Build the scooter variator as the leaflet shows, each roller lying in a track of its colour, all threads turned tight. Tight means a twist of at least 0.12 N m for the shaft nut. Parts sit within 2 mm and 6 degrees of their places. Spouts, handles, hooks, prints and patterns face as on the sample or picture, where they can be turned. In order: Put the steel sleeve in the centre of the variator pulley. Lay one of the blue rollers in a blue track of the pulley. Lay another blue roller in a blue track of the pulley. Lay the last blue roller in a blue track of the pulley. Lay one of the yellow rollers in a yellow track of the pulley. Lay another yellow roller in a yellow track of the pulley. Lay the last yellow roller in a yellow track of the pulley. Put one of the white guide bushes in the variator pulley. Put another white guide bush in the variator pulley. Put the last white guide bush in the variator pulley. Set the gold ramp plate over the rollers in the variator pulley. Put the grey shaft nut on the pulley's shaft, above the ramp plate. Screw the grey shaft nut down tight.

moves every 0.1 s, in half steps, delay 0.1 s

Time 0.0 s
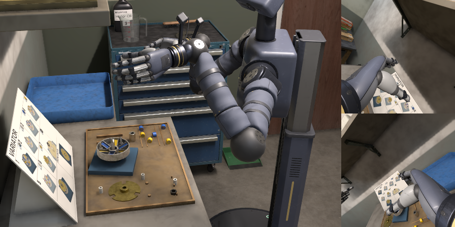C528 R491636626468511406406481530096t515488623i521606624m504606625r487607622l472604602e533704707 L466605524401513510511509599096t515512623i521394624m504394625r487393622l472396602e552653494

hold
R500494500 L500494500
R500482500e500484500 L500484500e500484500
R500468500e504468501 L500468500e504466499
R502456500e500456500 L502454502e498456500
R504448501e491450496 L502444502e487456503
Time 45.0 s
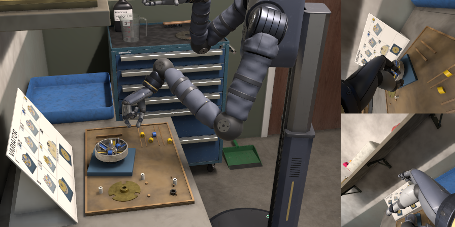C528 R491586626468511406406481530096t515488623i521606624m504606625r487607622l472604602e533654707 L469686581501594465598506517006t515468624i516438625m507456574r490460566l479460559e546669547

L555530589489482496500e497516577
L551534582489484496500
L542540566493488496500
L529546547495492497500
L519544526
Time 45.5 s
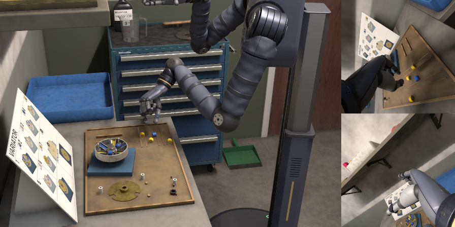C528 R491586626468511406406481530096t515488623i521606624m504606625r487607622l472604602e533654707 L482695602509590457595505530006t515468624i516438625m507456574r490460566l479461560e547673567

L508536510
L500524500500500500500
L498514500
L500508500
hold
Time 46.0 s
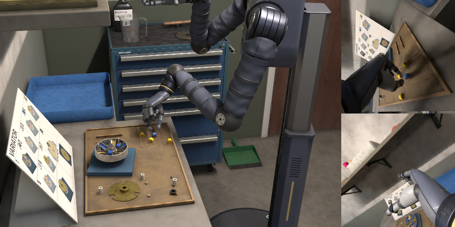C528 R491586626468511406406481530096t515488623i521606624m504606625r487607622l472604602e533654707 L484703605510589456595505531006t515468624i516438625m507456574r490460566l479461560e550675570

hold
hold
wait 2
L498506502t500504500i499496500
L498512502500498500500
L498518502
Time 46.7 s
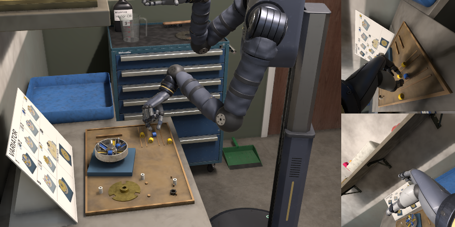C528 R491586626468511406406481530096t515488623i521606624m504606625r487607622l472604602e533654707 L484703605510589456595505531007t515469624i515437625m507456574r490460566l479461560e550675570

L498524500
L500520500
L500510500
hold
hold
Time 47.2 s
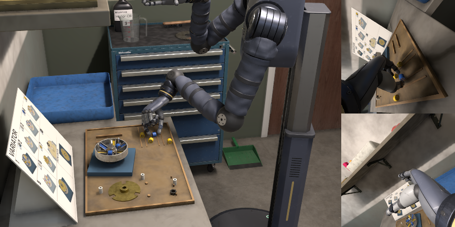C528 R491586626468511406406481530096t515488623i521606624m504606625r487607622l472604602e533654707 L483708605511589456595505532012t515472624i515434625m507456574r490460566l479461560e551675570

hold
L500500500t500494500i500504500
hold
Li500504500
Lt500496500i500505500
Lt500496500
Lt500498500i500503500
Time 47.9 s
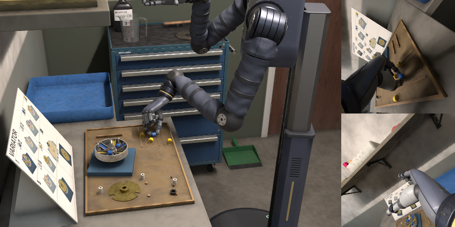C528 R491586626468511406406481530096t515488623i521606624m504606625r487607622l472604602e533654707 L483708605510589456595505532004t515466624i515439626m507456574r490460566l479461560e551675570

Lt501496499i501504499l500500499
Lt501492497i501508497m500500498r500500497l500499498
Lt501489496i502512496m500500497l501500497
Li502511496m500500497r500500497l501499497
L500498500t501489496i502511496m500500497r500500497
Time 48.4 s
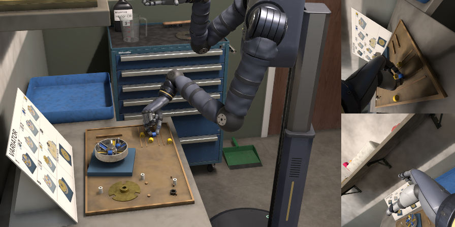C528 R491586626468511406406481530096t515488623i521606624m504606625r487607622l472604602e533654707 L483708605511589456595505532001t515465624i516441625m507456572r490460564l479461558e551675570

L500496500m500500497r500500497l501500498
L500486500m500500497r500500497l500500498
L500470500
L497454495502496500500m500500497r500499497l500500498e482494496
L489440485506490501500
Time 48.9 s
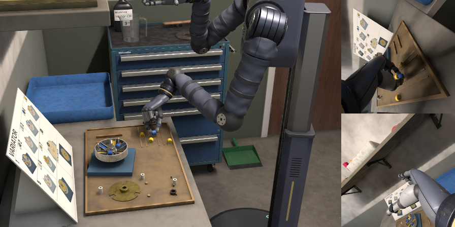C528 R491586626468511406406481530096t515488623i521606624m504606625r487607622l472604602e533654707 L483705605510589456595505532001t515465624i516441625m507456568r490460560l479460554e550675570

L474440468509484504500m500500497r500499498l500499498
L457448450515478507500
L446462436516472509500m500499498r499499499
L441472431518468512500
L441480429520468514500m500499499r499499499l500499499
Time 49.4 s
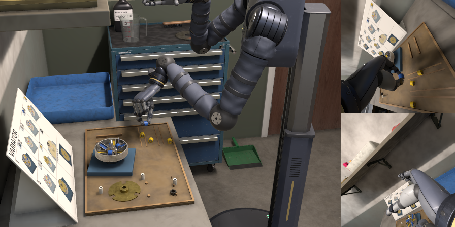C528 R491586626468511406406481530096t515488623i521606624m504606625r487607622l472604602e534654707 L475691595512594468587505548001t515465624i516441625m507456564r490459557l478459552e544672568

L443482431519466516500
L443482431517466516500
L443482431517468518500e476488487
L444482432514470519500e475486485
L446484434511472517500e474486489
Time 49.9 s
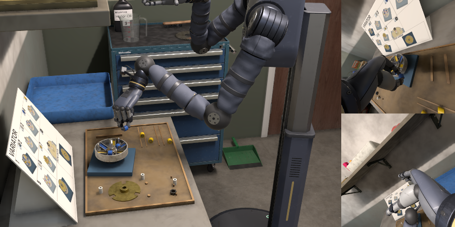C528 R491586626468511406406481530096t515488623i521606624m504606625r487607622l472604602e533654707 L458686577505599489567505574002t515465624i516441625m507455563r490458556l478458551e538670565

L449490441509476514500e475486491
L455496448506482511500
L467504461503488507500
L482516478501494504500
L493518493
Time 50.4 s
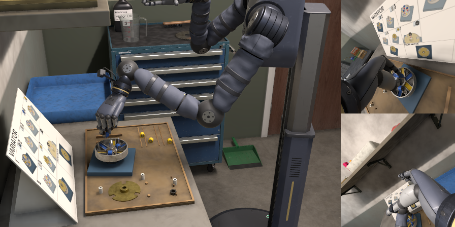C528 R491586626468511406406481530096t515488623i521606624m504606625r487607622l472604602e533654707 L445684562496600497550505586002t515465624i516441625m507455563r490458556l478458551e532666563

L500514500
hold
hold
L500500500
hold
hold
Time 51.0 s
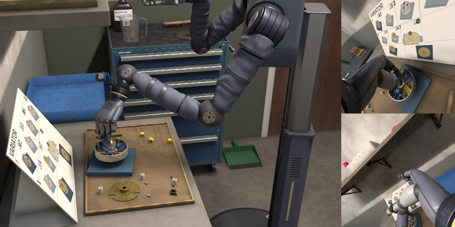C528 R491586626468511406406481530096t515488623i521606624m504606625r487607622l472604602e533654707 L444687561495600497549505587002t515465624i516441625m507455563r490458556l478458551e533666563

hold
L502502500
L502506502
L502508502
L502510502
L502510502
L500510500
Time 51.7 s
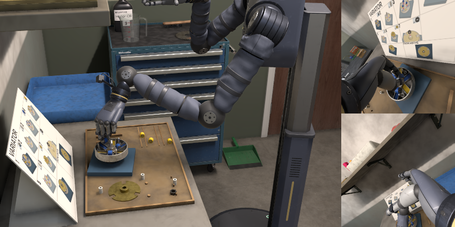C528 R491586626468511406406481530096t515488623i521606624m504606625r487607622l472604602e533654707 L444689561495600497549505587002t515465624i516441625m507455563r490458556l478458551e533667563

L500510500
L500510500t502489497r500499499e500498488
L500510500e500496482
L500510500e499496484
L500508500e500498490
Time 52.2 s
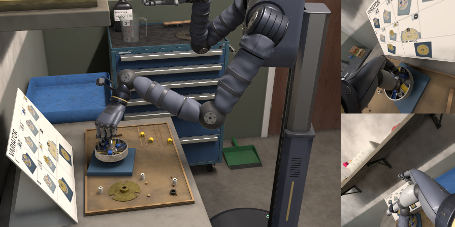C528 R491586626468511406406481530096t515488623i521606624m504606625r487607622l472604602e533654707 L444692561495600497549506587002t516465624i516441625m507455563r490457556l478458551e534667561

L500506500
L500504498
L498504498
L497502495
L497500495
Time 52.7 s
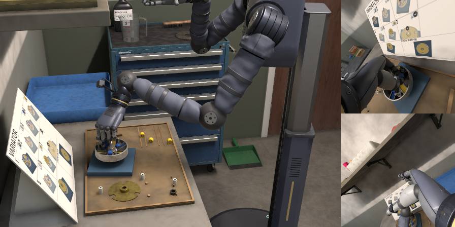C528 R491586626468511406406481530096t515488623i521606624m504606625r487607622l472604602e533654707 L444694561495600497550505587002t516465624i516441625m507455563r490457556l478458551e534667560

L500502498
L502504500
hold
L500502500
hold
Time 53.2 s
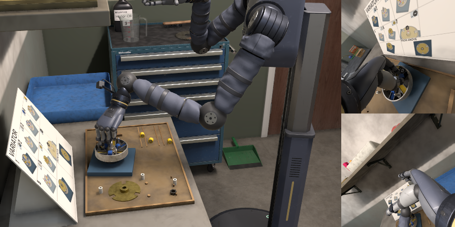C528 R491586626468511406406481530096t515488623i521606624m504606625r487607622l472604602e533654707 L444694561495600497549505587002t516465624i516441625m507455563r490457556l478458551e534667560

hold
Lt501491498i501508498
L500500500t500497499i500503499
Lt500501500i500499500
Lt500502500i500498500
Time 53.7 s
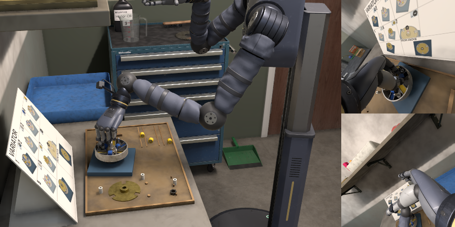C528 R491586626468511406406481530096t515488623i521606624m504606625r487607622l472604602e533654707 L444694561495600497549505587003t516466624i516441625m507455563r490457556l478458551e534667560

hold
hold
hold
L500496500
L500492500
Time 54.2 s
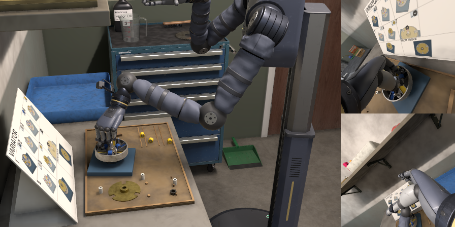C528 R491586626468511406406481530096t515488623i521606624m504606625r487607622l472604602e533654707 L444694561495600497549505587006t515468624i516439625m507455563r490457556l478458551e534667560

L500480500t500501500m500500502r500501502l500501501
L502466500500502500500
L507454504500512498500i500499500m500502506r500503503l500500503
L515452507497524495500m499501504r500501505l501501503
L527464516495536495500m499501507l501503504
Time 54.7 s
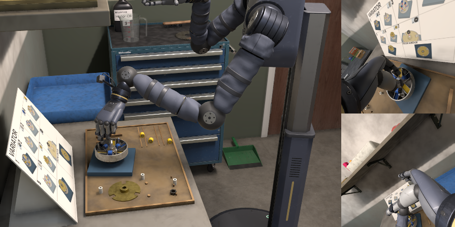C528 R491586626468511406406481530096t515488623i521606624m504606625r487607622l472604602e533654707 L444687561495600497553505585006t515468624i516438625m507455566r490459558l478459552e533666559

L542480525495544493500r500500503l501502504
L547494528493548493500m500501504r500500502e539508457
L547502528491552494500i499500500m500500502r500500502
L543508527491554494500r500500502l501500502
L542512527493554494500r500500502
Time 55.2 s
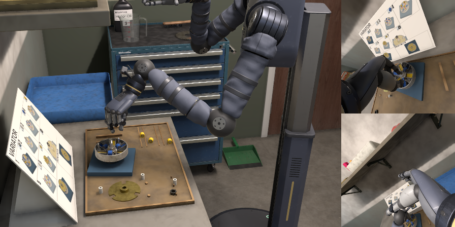C528 R491586626468511406406481530096t515488623i521606624m504606625r487607622l472604602e534654707 L455682567498600492583506556006t515468624i516438625m506457573r490460563l478461558e541667549

L540512524491552494500r500500502
L540510524491552496500
L540510524490554498500
L540510524490554500500
L540510522490554500500
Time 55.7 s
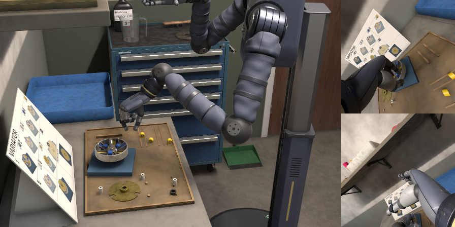C528 R491586626468511406406481530096t515488623i521606624m504606625r487607622l472604602e534654707 L466685574496598483600506507006t515468624i515437625m506457574r490460566l479461559e552666536

L540510522492554500500
L540510522491554502500
L541510521491554504500
L541512521491554504500e518458442
L542512523491554504500
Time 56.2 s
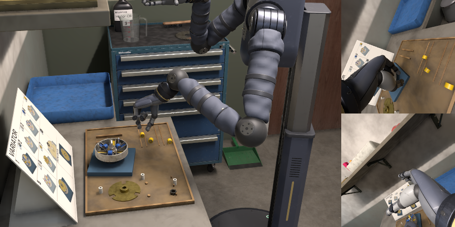C528 R491586626468511406406481530096t515488623i521606624m504606625r487607622l472604602e534654707 L477688580483596479590506456006t515468624i515437625m506457574r490460566l479461559e560659522

L542510523493554507500
L545510521494552507500
L545512521494552507500
L547516522494552507500
L547520522496550507500
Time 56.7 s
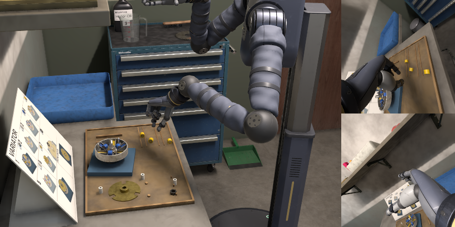C528 R491586626468511406406481530096t515488623i521606624m504606625r487607622l472604602e533654707 L488691586467593484556505417006t515468624i515437625m506457574r490460566l479461559e563647509

L545524521496546507500
L535530517496538507500
L524534511499530506500
L513534505502520502500
L504530501500510502500
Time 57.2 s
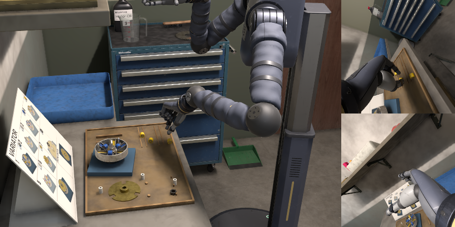C528 R491586626468511406406481530096t515488623i521606624m504606625r487607622l472604602e533654707 L498698592457590496519505402006t515468624i515437625m506457574r490460566l479461559e562639503

L500520500
L500512502
hold
L500500500
hold
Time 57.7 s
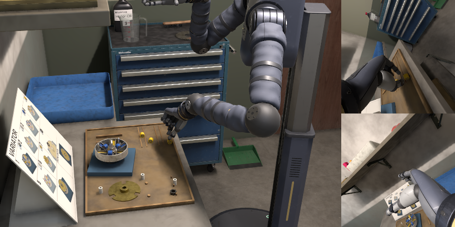C528 R491586626468511406406481530096t515488623i521606624m504606625r487607622l472604602e533654707 L499703592456590498515505401006t515468624i515437625m506457574r490460566l479461559e562640504

hold
hold
L504504501t500504500i500496500
L505512503
L505520503500498498500
L504524501
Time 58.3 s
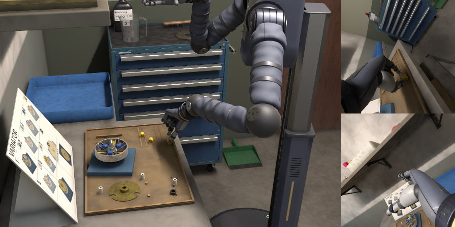C528 R491586626468511406406481530096t515488623i521606624m504606625r487607622l472604602e533654707 L499705592456590498515505401011t515472624i515434625m506456574r490460566l479461559e563640504

L502520500
L500512500
hold
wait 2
Lt500494500i500505500
hold
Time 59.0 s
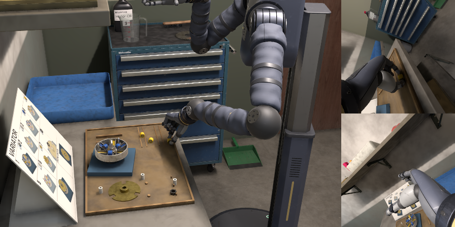C528 R491586626468511406406481530096t515488623i521606624m504606625r487607622l472604602e533654707 L500709592456590497516505401012t515472624i515434625m506456574r490460566l479461559e563642505

Li500505500
Lt500495500i501505500
Lt500496500i501505500
Lt500499499i500502499
Lt500495498i500506498m500500499r500500499
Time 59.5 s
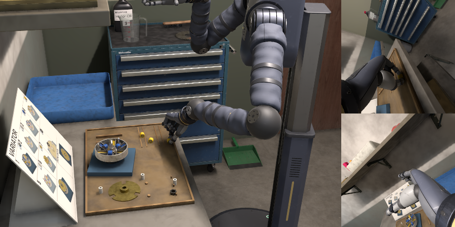C528 R491586626468511406406481530096t515488623i521606624m504606625r487607622l472604602e533654707 L500708592456590497516505401003t515466625i516440626m506457574r490460566l479461559e563642505

Lt501490497i501509497m500500497r500500497l500500498
Lt501488496i502511496l501500497
Lm500500497r500500497
L500498500t501488496m500500497r500500497l501499497
L500496500m500500497
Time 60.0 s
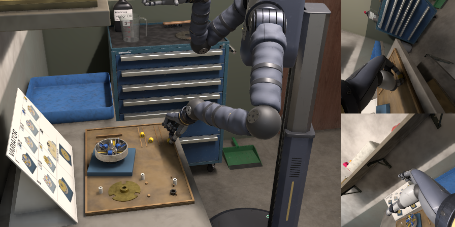C528 R491586626468511406406481530096t515488623i521606624m504606625r487607622l472604602e533654707 L500709592456590497516505401001t515465624i516441625m506456571r490460563l479461557e563642505

L500486500m500500497r500500497l500500498
L500472500m500500497l500500498
L495454497500500498500m500500497r500499497l500500498
L484438489501496496500
L462434476501492494500t502489497m500500497r500499498l500499499
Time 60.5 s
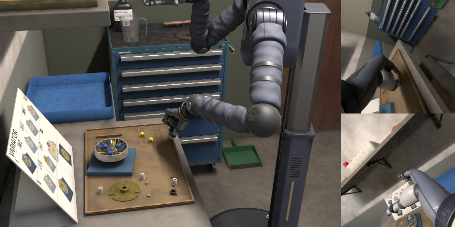C528 R491586626468511406406481530096t515488623i521606624m504606625r487607622l472604602e533654707 L499702592457590497516505401001t515465624i516441625m506456566r490460559l479461553e562639504

L437444461502490492500
L417456446502486490500
L406466438504484491500m500499499r499499499l500499499
L404470438504484491500
L404472438504482489500
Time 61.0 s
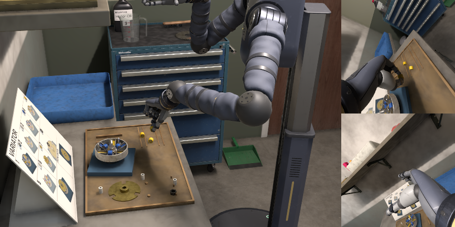C528 R491586626468511406406481530096t515488623i521606624m504606625r487607622l472604602e533654707 L482689580464593495527505404002t516465624i516441625m506456563r490458557l478459552e554628500

L406472440504482489500
L406472440504482489500
L408476441504484491500
L412482441504486493500
L428498451504490493500
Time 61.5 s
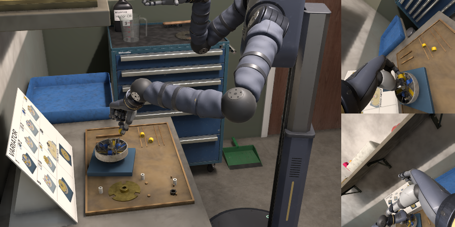C528 R491586626468511406406481530096t515488623i521606624m504606625r487607622l472604602e533654707 L456681563475597494543505410002t516465624i516441625m506455563r490458556l478459551e544628503

L448520465501492494500
L468532479500494498500
L487532491
L498524500
L502514500
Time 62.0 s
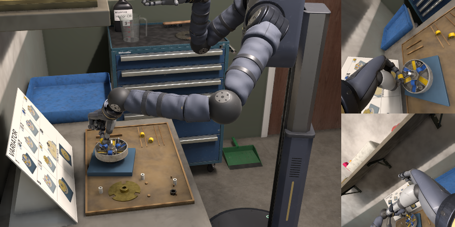C528 R491586626468511406406481530096t515488623i521606624m504606625r487607622l472604602e533654707 L443686555480598495549505413002t516465624i516441625m506455563r490458556l478459551e536633509

L502506500
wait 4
L500500500
hold
hold
hold
L502504500
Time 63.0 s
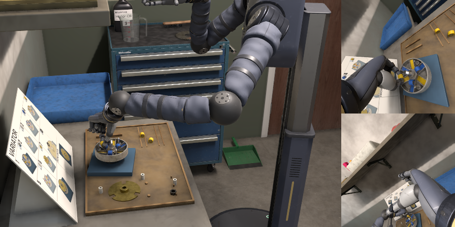C528 R491586626468511406406481530096t515488623i521606624m504606625r487607622l472604602e533654707 L443688555480598494549505413002t516465624i516441625m506455563r490458556l478459551e537634510

L502508498
L502512498
L502510498
L502510500
L500510500
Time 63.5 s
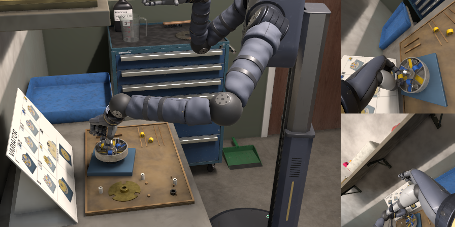C528 R491586626468511406406481530096t515488623i521606624m504606625r487607622l472604602e533654707 L444690555480598494549505413002t516465624i516441625m506455563r490458556l478459551e537634510

L500512500
L502510500
L502508500
L500506500
L500504502
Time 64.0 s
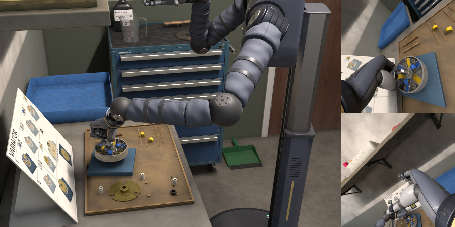C528 R491586626468511406406481530096t515488623i521606624m504606625r487607622l472604602e533654707 L444693555480598495549505413002t516465624i516441625m506455563r490458556l478459551e537635511

L497502504
L497502504
L497502504
L500502502
L502504498
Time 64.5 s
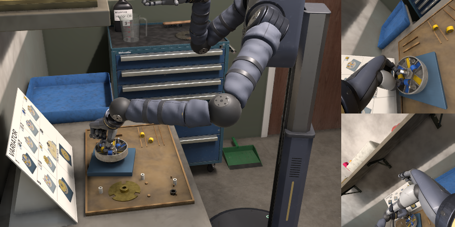C528 R491586626468511406406481530096t515488623i521606624m504606625r487607622l472604602e533654707 L443694555480598494549505413002t515466624i516442625m506455563r490458556l478459551e537636511

hold
Lt502488496i501510497r500499499l500499500
hold
hold
Lt502490497i501509497
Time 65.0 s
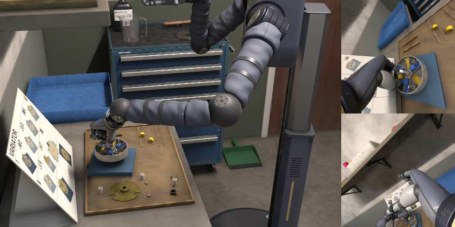C528 R491586626468511406406481530096t515488623i521606624m504606625r487607622l472604602e533654707 L444694555480598494549505413002t516465624i516441625m506455563r490457556l478458551e537636511

Lt501496499i501504499
Lt500501500i500499500
Lt500502500i500498500
Lt500502500
hold
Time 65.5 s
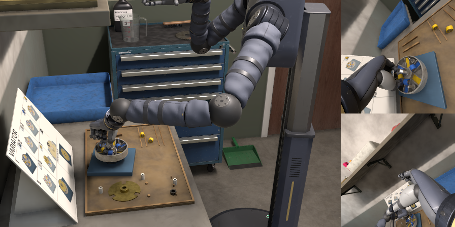C528 R491586626468511406406481530096t515488623i521606624m504606625r487607622l472604602e533654707 L444694555480598494549505413004t516467624i516439625m506455563r490457556l478458551e537636511

hold
L502498500t500501500
L502494502
L500484500t500501500
L500472500
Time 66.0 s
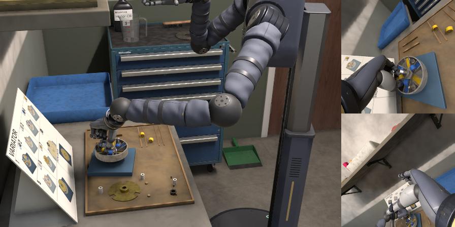C528 R491586626468511406406481530096t515488623i521606624m504606625r487607622l472604602e533654707 L444693555480598494549505413006t515468624i516439625m506455563r490457556l478458551e537636511

L503456505500502500500m500501503r500502502l500501501
L506440511500504502500i500499500m500500504r500501504l501503503
L520448533497508505500t500501500m500501508r501503505l501503504
L539470561494512509500r500501506l501501505
L551498582494514511500m500499504
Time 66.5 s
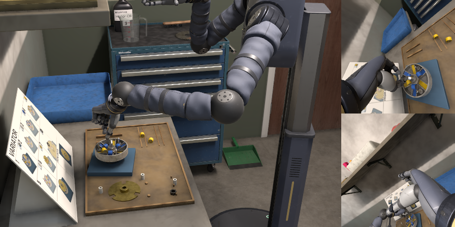C528 R491586626468511406406481530096t515488623i521606624m504606625r487607622l472604602e533654707 L447681560476597494545505411006t515469624i516438625m507456569r490460560l478461555e538632508

L554518586496516511500m500500502r500499503l501501503
L555530589495520513500m500500502r500500502l500500502
L554532586495520513500r500500502l500500502
L552532584497520514500m500500502
L554532584497518514500r500500501
